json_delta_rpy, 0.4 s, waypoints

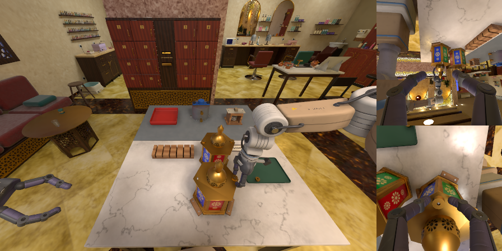R 345 -259 194, 0 5 -100, -97 26 1, 32, tips 0 -24 146, 0 24 147. L 304 328 321, 9 -82 -57, 99 11 0, 49, tips 0 33 146, 0 -32 147. Base. Camera 100 -12 705, 77 -12 -63, -15 -99 0

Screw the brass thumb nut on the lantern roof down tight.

{"right": {"position": {"x": 2.1, "y": 5.7, "z": 0.0}, "rotation": {"roll": 0.0, "pitch": -1.3, "yaw": 18.7}, "thumb": {"thumb_x": 0.0, "thumb_y": -0.1, "thumb_z": 0.0}, "index": {"index_x": 0.0, "index_y": 0.1, "index_z": -0.1}}, "left": {"position": {"x": 0.0, "y": 0.3, "z": -1.0}, "rotation": {"roll": 0.1, "pitch": 0.0, "yaw": 0.0}, "thumb": {"thumb_x": 0.0, "thumb_y": 0.4, "thumb_z": -0.5}, "index": {"index_x": 0.0, "index_y": -1.1, "index_z": -0.4}}}
